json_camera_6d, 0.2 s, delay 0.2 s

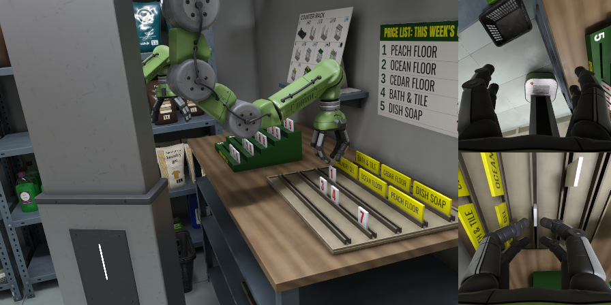R 315 13 1183, 10 95 31, -97 16 -19, 17, tips 19 -16 147, 18 17 147, -18 17 147, -18 -16 147. L -243 -143 1597, 9 95 31, 98 -2 -21, 126, tips 18 74 147, 18 -74 147, -18 -74 147, -18 74 147. Base. Camera 503, -9 -95 -31
{"right": {"position": [0.315, 0.013, 1.183], "rotation": [0.225, 0.281, -0.933, -0.970, 0.158, -0.186], "gripper": 0.017, "thumb": [0.019, -0.016, 0.147], "index": [0.018, 0.017, 0.147], "middle": [-0.018, 0.017, 0.147], "ring": [-0.018, -0.016, 0.147]}, "left": {"position": [-0.243, -0.143, 1.597], "rotation": [0.192, -0.320, 0.928, 0.977, -0.024, -0.211], "gripper": 0.126, "thumb": [0.018, 0.074, 0.147], "index": [0.018, -0.074, 0.147], "middle": [-0.018, -0.074, 0.147], "ring": [-0.018, 0.074, 0.147]}, "base": [0.000, 0.000, 0.000]}

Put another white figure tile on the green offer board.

{"right": {"position": [0.315, 0.015, 1.184], "rotation": [0.224, 0.279, -0.934, -0.970, 0.160, -0.185], "gripper": 0.017, "thumb": [0.019, -0.017, 0.146], "index": [0.018, 0.017, 0.147], "middle": [-0.018, 0.016, 0.147], "ring": [-0.018, -0.016, 0.147]}, "left": {"position": [-0.243, -0.143, 1.598], "rotation": [0.192, -0.320, 0.928, 0.977, -0.024, -0.211], "gripper": 0.126, "thumb": [0.018, 0.074, 0.147], "index": [0.018, -0.074, 0.147], "middle": [-0.018, -0.074, 0.147], "ring": [-0.018, 0.074, 0.147]}, "base": [0.000, 0.000, 0.000]}
